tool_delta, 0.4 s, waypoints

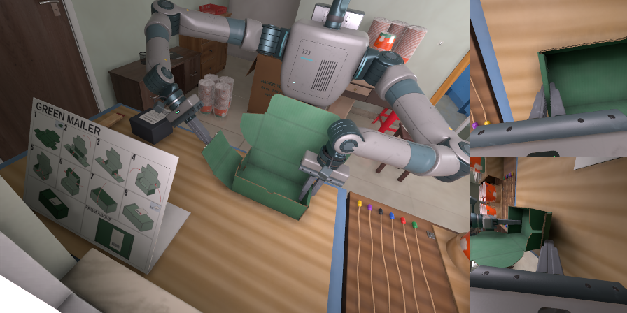R -21 476 575, 68 68 -28, -63 73 26, 0. L 303 553 444, -5 100 2, -92 -5 38, 9. Base. Camera 585, 8 67 74, 99 -13 0

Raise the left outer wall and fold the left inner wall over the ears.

R500490501501500500500 L500501500506500500492 B500500500
